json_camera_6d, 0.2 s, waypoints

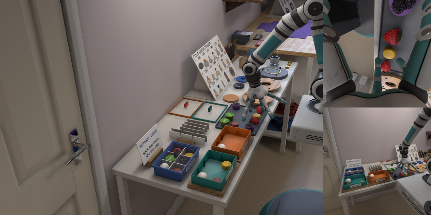R 512 18 1872, 32 86 40, -18 -36 92, 124, tips 0 -119 127, 112 -36 129, 39 53 147, -12 22 156, -112 -36 129. Base. Camera 988, -6 -88 -47
{"arm": {"position": [0.512, 0.018, 1.872], "rotation": [-0.929, 0.367, -0.041, -0.181, -0.355, 0.917], "gripper": 0.124, "thumb": [0.000, -0.119, 0.127], "index": [0.112, -0.036, 0.129], "middle": [0.039, 0.053, 0.147], "ring": [-0.012, 0.022, 0.156], "little": [-0.112, -0.036, 0.129]}, "base": [0.000, 0.000, 0.000]}

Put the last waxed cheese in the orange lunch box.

{"arm": {"position": [0.513, 0.036, 1.881], "rotation": [-0.930, 0.364, -0.041, -0.179, -0.354, 0.918], "gripper": 0.123, "thumb": [0.000, -0.119, 0.127], "index": [0.112, -0.036, 0.129], "middle": [0.038, 0.053, 0.147], "ring": [-0.012, 0.022, 0.155], "little": [-0.112, -0.036, 0.130]}, "base": [0.000, 0.000, 0.000]}
